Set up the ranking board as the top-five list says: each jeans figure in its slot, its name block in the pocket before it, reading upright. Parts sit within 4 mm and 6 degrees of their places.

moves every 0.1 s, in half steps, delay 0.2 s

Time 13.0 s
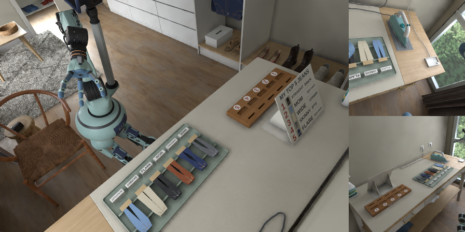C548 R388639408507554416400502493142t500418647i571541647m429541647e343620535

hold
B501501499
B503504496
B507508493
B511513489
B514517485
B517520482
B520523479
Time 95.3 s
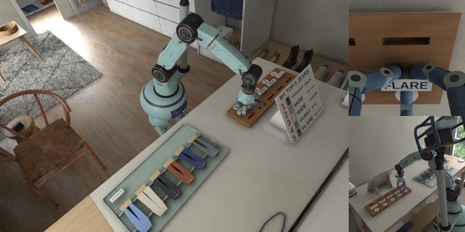C548 R554740462494600508402495479023t500482645i515507644m478512647e495633496

hold
R500502500
Rt500501499i498501499m505496498
R500500500497500497500t500499500i500499500m501500500
R498500501495500495500t500498500i502501500m498501500
R499498502492500494500t500496500i504503500m497502500
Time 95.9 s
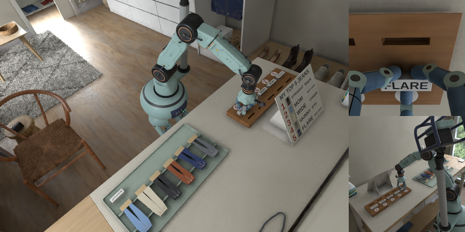C548 R554740462494600507402496479023t500482645i515507644m478512647e495633496

R499498502492500494500t500489501i510508501m493505499
R500498500495500495500t500488501i511508502m493505499
R500496500497500497500t500491501m497502499
R500496500
R500492500i502502501
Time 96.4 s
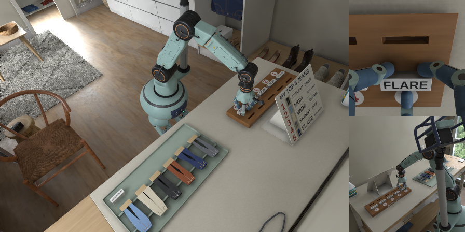C548 R554740462499600502402499479044t500471646i524513646m471516647e492630498

R500486500
R500480500m501500500
R500476500
R500480500
hold
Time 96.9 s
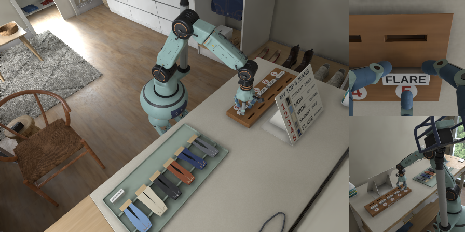C548 R554736463500600501402500479047t500469646i527515647m472516646e491629499

hold
hold
R490494494498500499500t500487500i511507499m489506500
R478486488495502495500t500481500i516510499m484509500
R459478472490500488500i515509500
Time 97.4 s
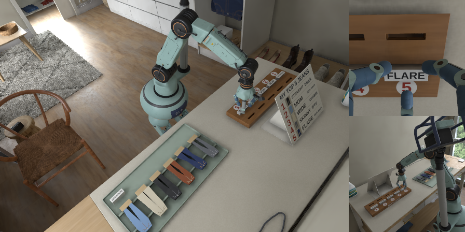C548 R554734462500600501402500479048t500468646i527516647m472516646e490628500

R443476458484498482500t500491500
R434476448478496479500
R432478444473494478500
R431478438469494479500
R430478436468494484500
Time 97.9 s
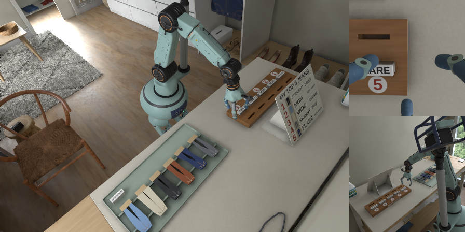C548 R541728452515598487403512476084t500450646i543525647m457525646e477621505

R429478433466496489500
R430478428465496493500
R431476424464494498500
R434474421466494503500
R442474419469494509500
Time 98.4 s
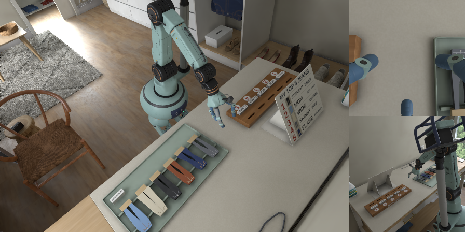C548 R522722432529587460407515467084t500450646i543525647m457525646e464617514

R445474416473492514500
R447476409476490519500
R449480408484488523500
R446490409495488526500
R440500413504490528500
